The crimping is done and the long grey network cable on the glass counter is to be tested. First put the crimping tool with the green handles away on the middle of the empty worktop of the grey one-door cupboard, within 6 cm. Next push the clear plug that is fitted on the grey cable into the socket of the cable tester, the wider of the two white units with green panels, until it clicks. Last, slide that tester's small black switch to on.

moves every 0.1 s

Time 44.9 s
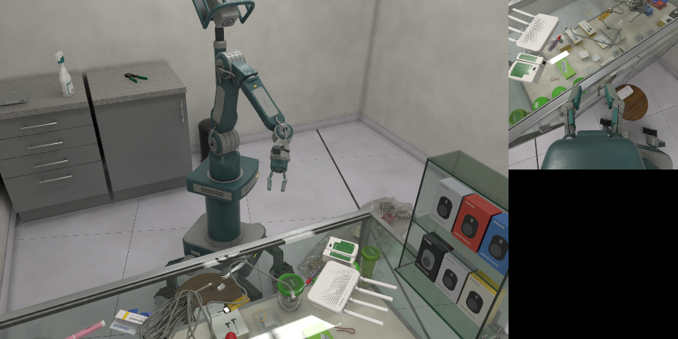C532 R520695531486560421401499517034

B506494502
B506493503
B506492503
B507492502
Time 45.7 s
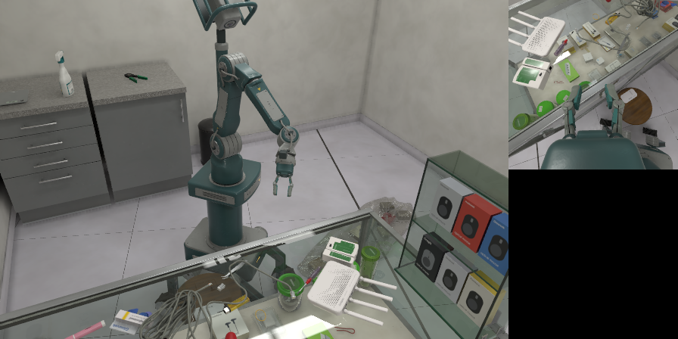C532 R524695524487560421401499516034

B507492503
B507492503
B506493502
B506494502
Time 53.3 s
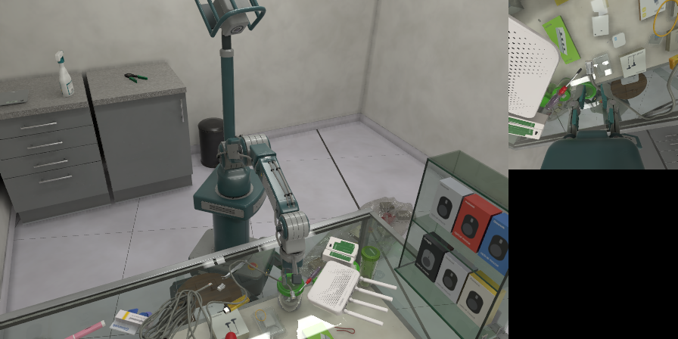C532 R528722455500600500401500490022

hold
hold
hold
R501507501500499501496
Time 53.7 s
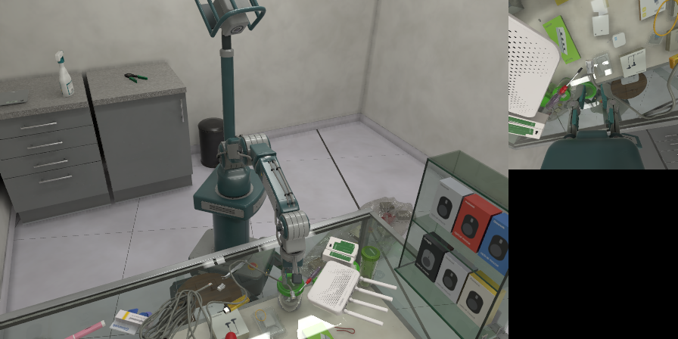C532 R528722455500600500401500489022

R502516500
R502517500
R500512500499499500500
R500507498
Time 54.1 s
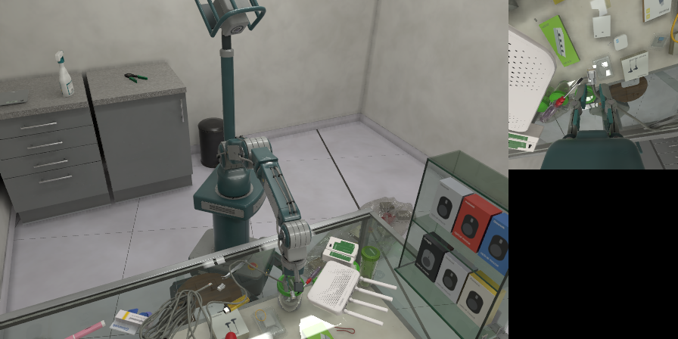C532 R529729454499600500401499488018

R500505497500500500500
R500504497
R500503498
R500504498500500500482
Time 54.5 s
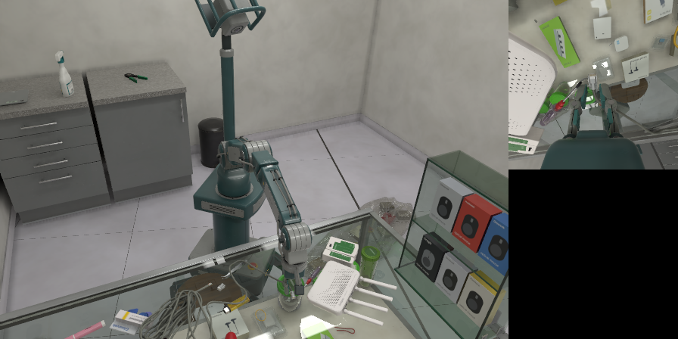C532 R529730453500600500401500488018

hold
hold
hold
hold
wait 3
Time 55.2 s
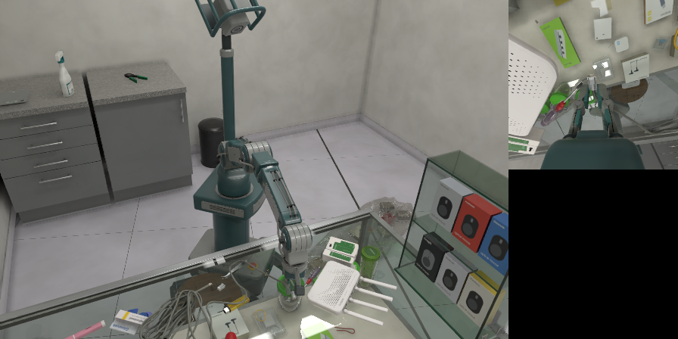C532 R529730453500600500401500488011

R498493501499501500500
R497481501
R494467503497502500500
R490459505494504501500
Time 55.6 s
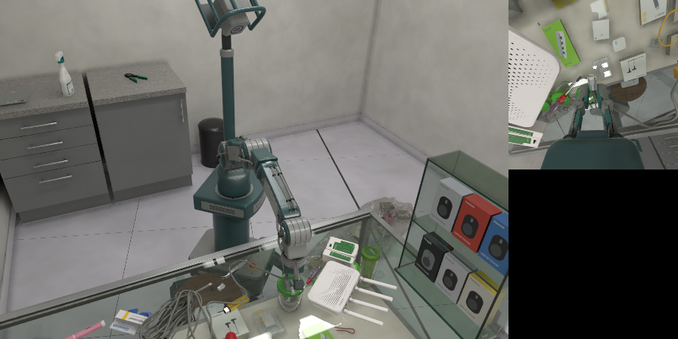C532 R528723453500600498401499490011

R485449508491507501500
R481441510489510501500
R478437511487511501500
R478437510487510502500
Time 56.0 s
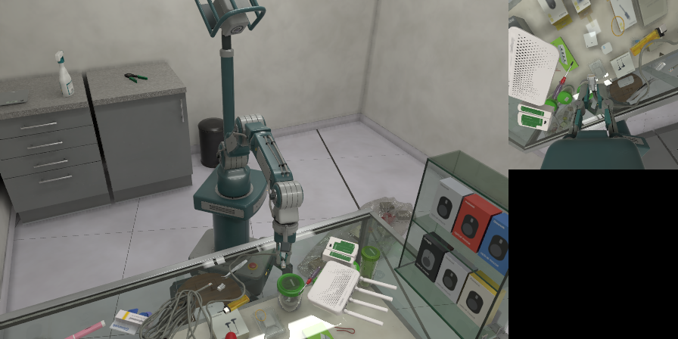C532 R520699456497598482400497504011

R478437510487510502500
R478437511487511502500
R480436513487513501500
R485439515488515500500
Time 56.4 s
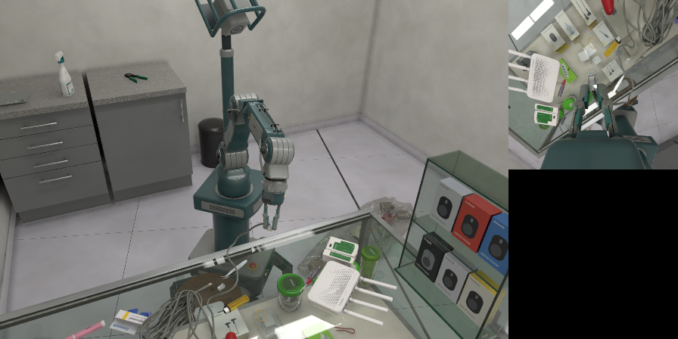C532 R511672461490593464402498521011

R500452522492519499500
R517467529497523497500
R531484532502525495500
R539498532506525494500
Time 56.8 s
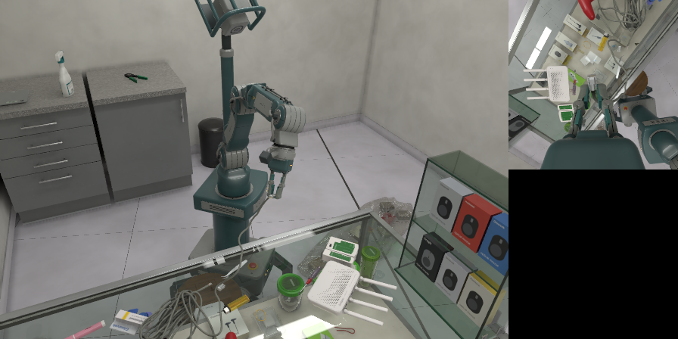C532 R517657472481591463415504552011

R544506532508524493500
R546510532508524492500
R547512531508524492500
R547515528508524492500
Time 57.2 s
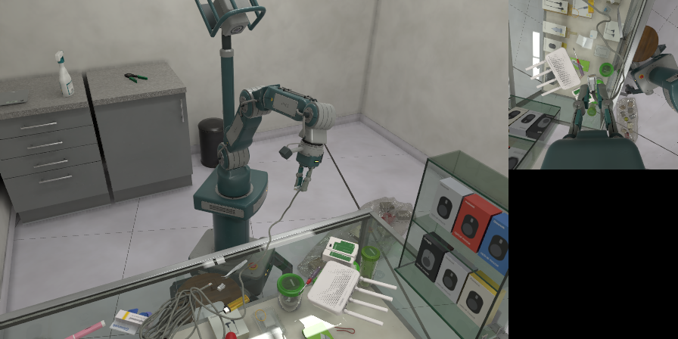C532 R537661485480596480440505580011

R548520524507524491500
R548526519507524489500
R547533511506523488500
R545539504504522488500
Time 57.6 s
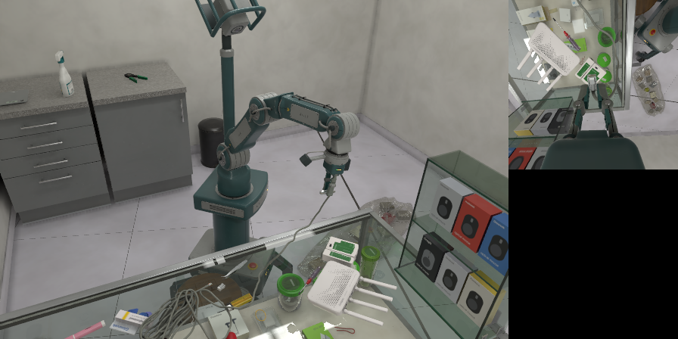C532 R555670492488599493470503595011

R542544497503520489500
R539546491502518489500
R537548488501517488500
R536548487500517488500
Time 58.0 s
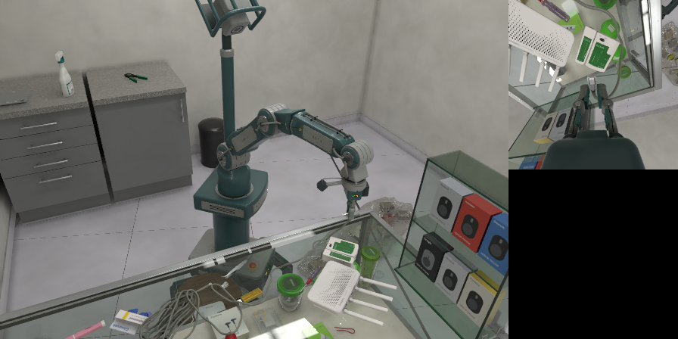C532 R575692489504600498503502600011

R535547487500516489500
R533545487500515490500
R524540490500511492500
R516534495500507494500
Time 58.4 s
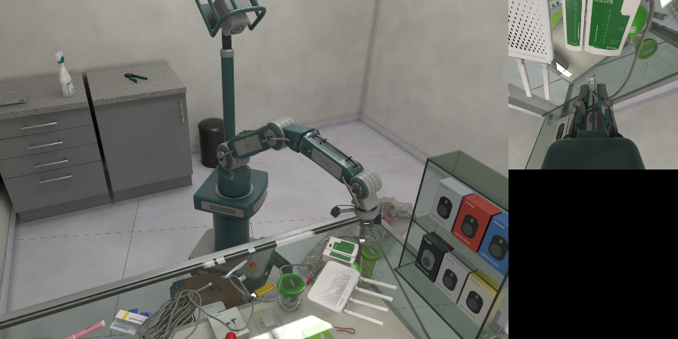C532 R589712484517598496525500597011

R508526498
R502519500500501499500
R500511501
hold
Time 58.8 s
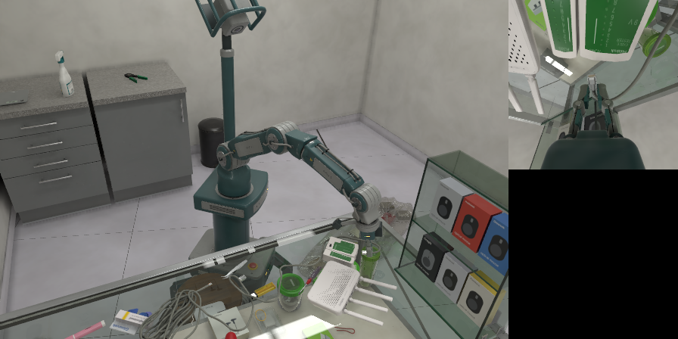C532 R591721483519598495528499596011

hold
hold
R498503502
R497509503
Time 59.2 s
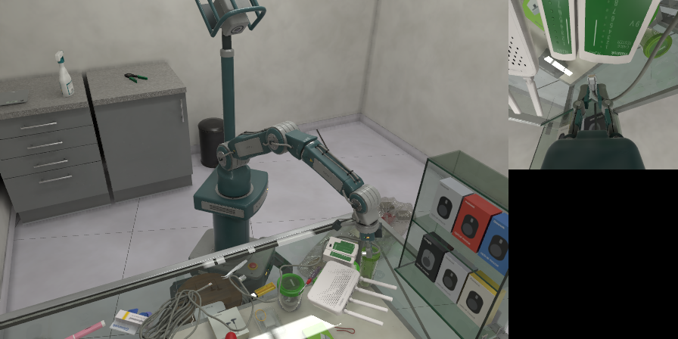C532 R591722483519598495528499596011

R497512503
R497511503
R496507503
R495502503499501500500
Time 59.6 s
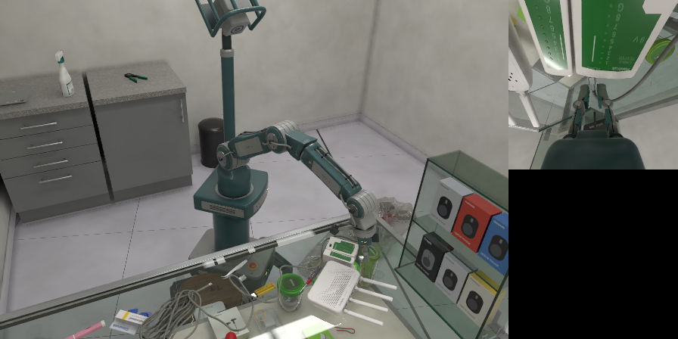C532 R589727484519598495528499596011

R495500503
R495499503
R495498503
R495497503
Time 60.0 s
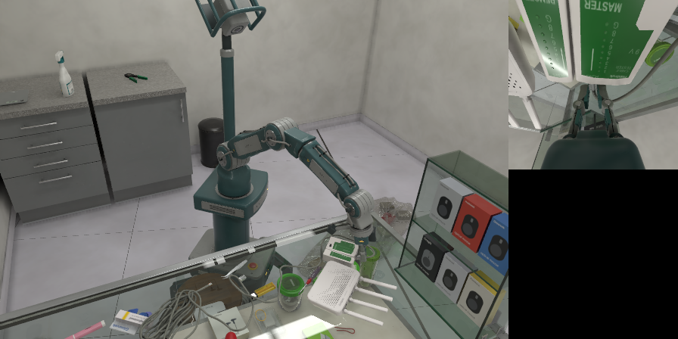C532 R587728485519598494528500596011

R497498503
R499499503
R500499503
R499498503
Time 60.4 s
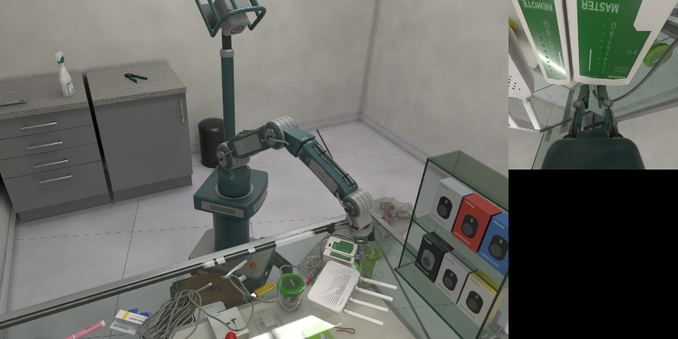C532 R587728486519598494528500596011

R499497503
R499496502
R499495501
hold
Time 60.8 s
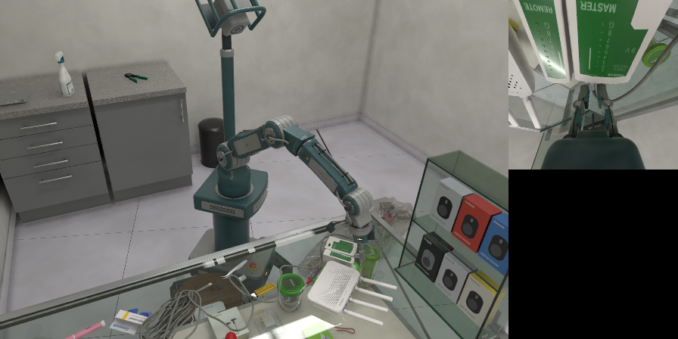C532 R587727486519598494528500596011

R499497501501502502500
R499498501502504504500
R499499501502505505500
R499500501502505505500
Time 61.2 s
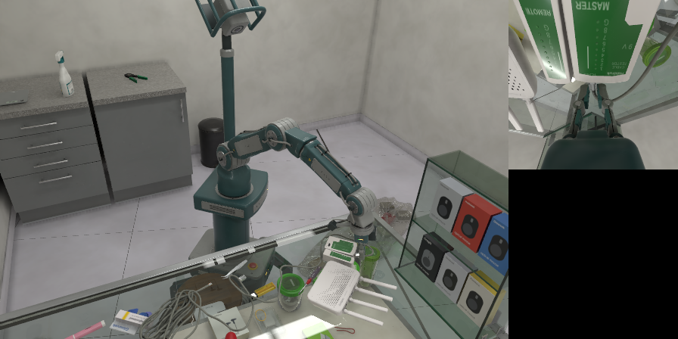C532 R587727486513599496534499594011

R499500501502504505500
R498499500501504505500
R498499500502505505500
R499499501502505505500
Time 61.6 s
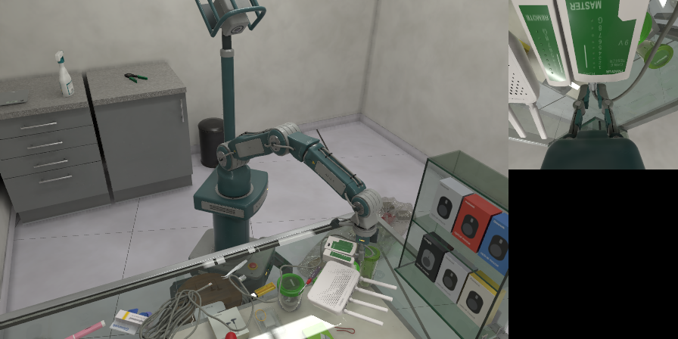C532 R586728486505600498540499591011

R499499501502504505500
R499500501501504505500
hold
hold
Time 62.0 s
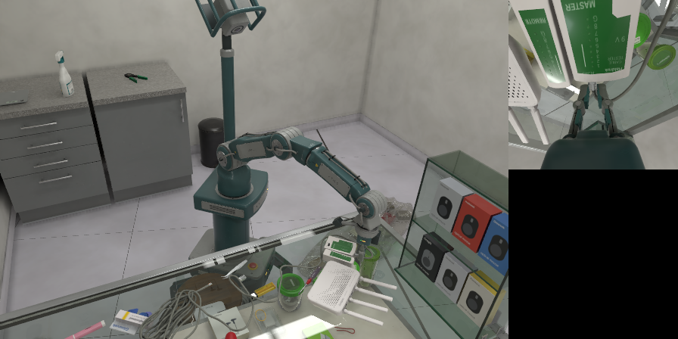C532 R586728486499600499544501590011

hold
R499498501500499500500
R499499501501498500500
hold
hold
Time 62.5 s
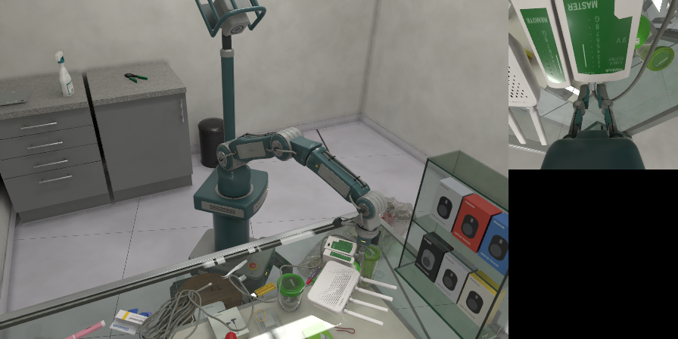C532 R586728486499600500543500590011

R499498502
R498498502
R497498502
R496498502
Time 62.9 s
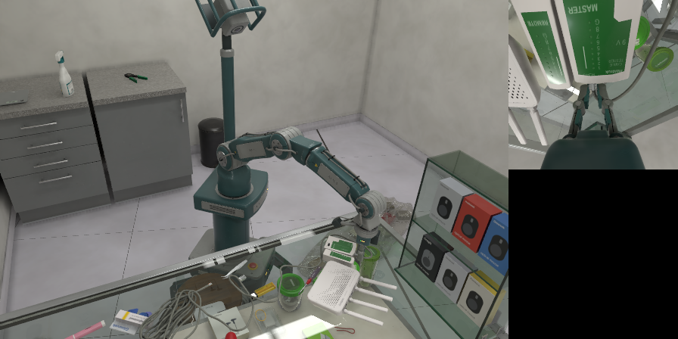C532 R586728486499600500543500590011

R496498502
R497499502
R497498502
R497498502
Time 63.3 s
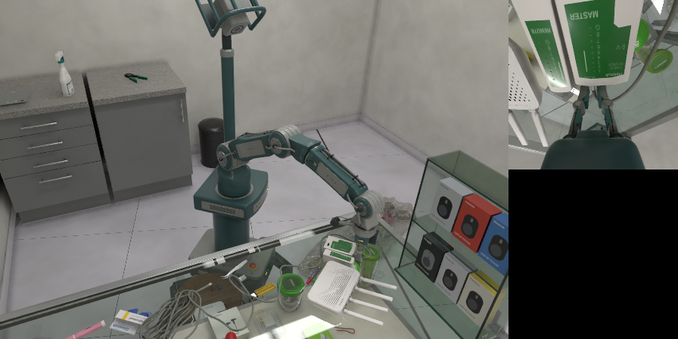C532 R584728486499600500543500590011

R497498502
hold
hold
hold
R500498501499500500510
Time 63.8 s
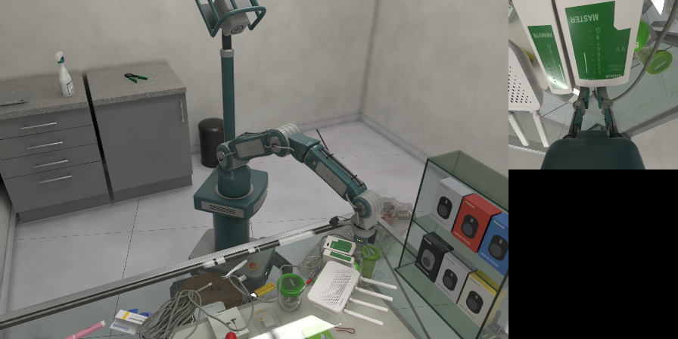C532 R584728487500600500543500590011

hold
hold
R499499501
R499493501
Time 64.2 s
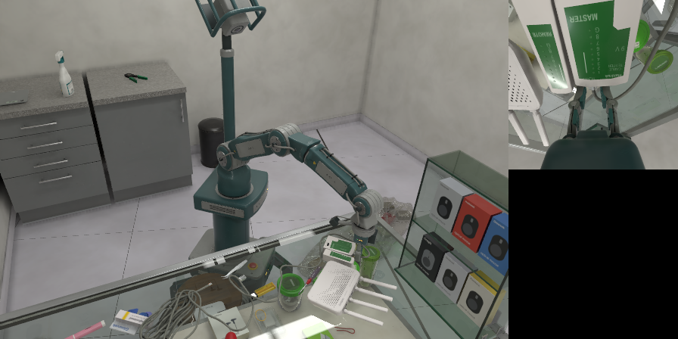C532 R584728487499600500543501590021

R499482501
R498477501499505501524
R497482501498514502500
R496489501496521503500
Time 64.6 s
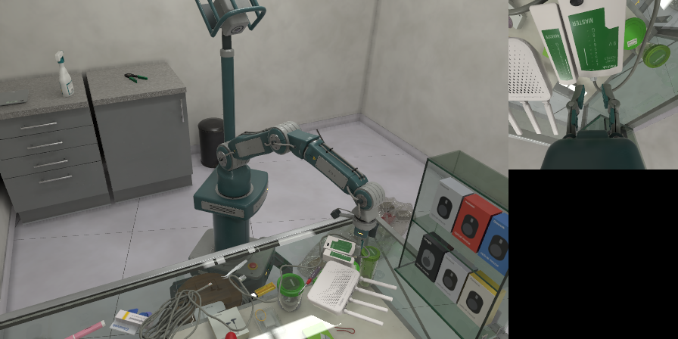C532 R583721487498600498552503586032

R495494501495525504500
R495496502495527505500
R495496502495528505500
R495497501495529504519
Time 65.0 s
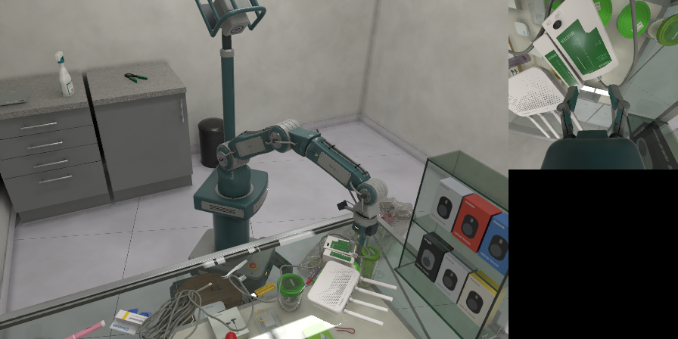C532 R582719487489599493581513558045

R494499501495529504500
R494501501495528505500
R495502501494528505500
R496503502494528504500
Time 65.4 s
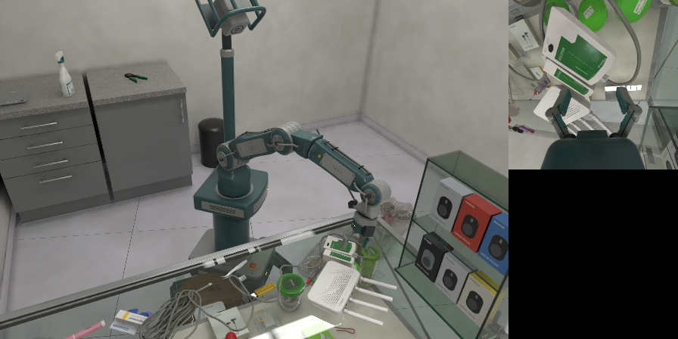C532 R579720487478597492596523516064

R496503502495528504500
R495502501495527505500
R495502501496525504500
R496502502496520503500
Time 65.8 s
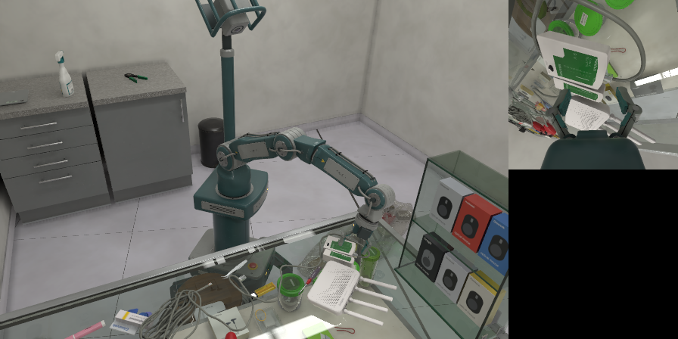C532 R578722487469595496592529475064

R497501501497514502500
R498499501499508501500
R499498501500504501500
hold
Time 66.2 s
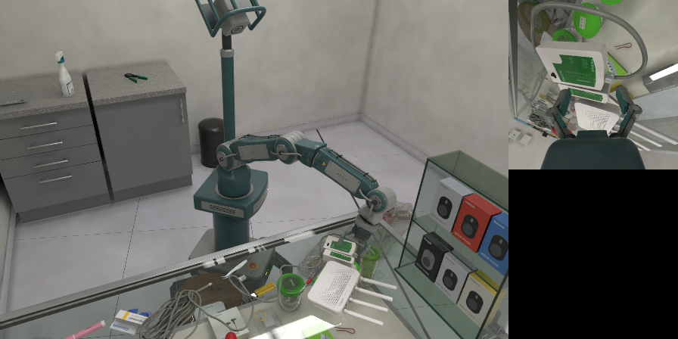C532 R577723487466594498587531461064

hold
hold
R499504501
R499509501499499500500
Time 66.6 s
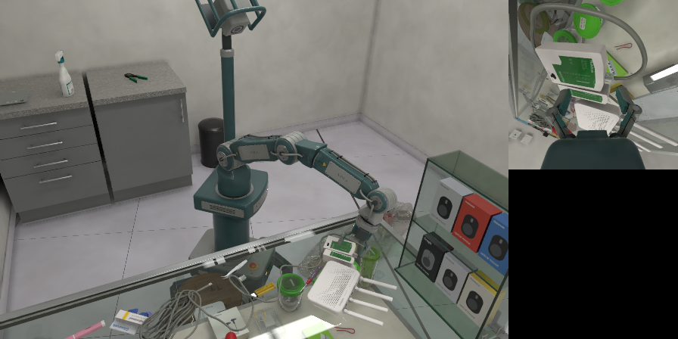C532 R577724487466594498587531461064

R499508501
R499505501
R499505501
R499505501
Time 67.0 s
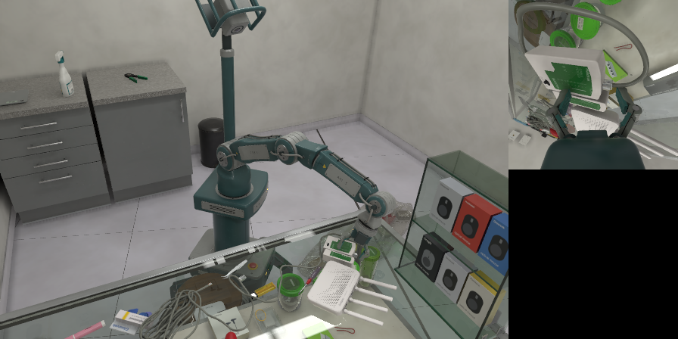C532 R577727487466594497587531461064

hold
hold
R500499501500500499481
hold
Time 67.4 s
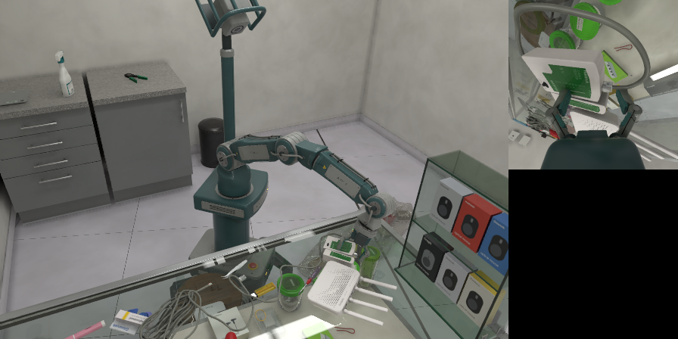C532 R577728487466594497587531461064

hold
hold
hold
hold
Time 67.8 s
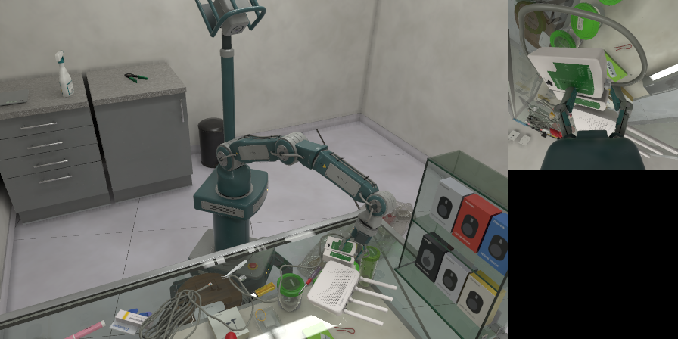C532 R577727487466594497587530461050

hold
R498506501500500500505
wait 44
R498506501500500500510
R498506501500500500505
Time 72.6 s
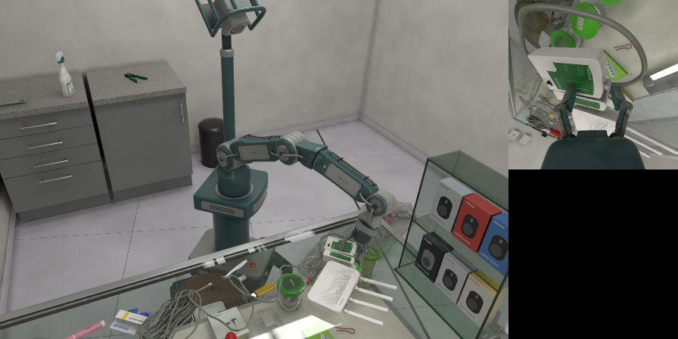C532 R577727487466594497587531461053

hold
R499502501500500499500
R499497500
R499487501
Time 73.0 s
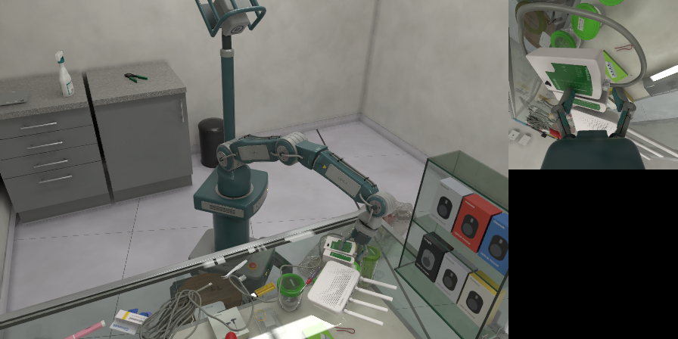C532 R577727487465594498587531462055

R497479502500504496460
R494480504501511491460
R490486505502516487460
R489490506503518484467
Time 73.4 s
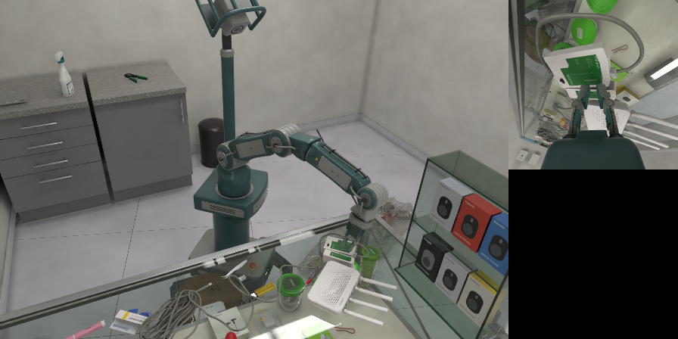C532 R574720489480598505582519447003

R488492507503520482500
R488493507503521482500
R488492507503521483500
R488492507503521483500
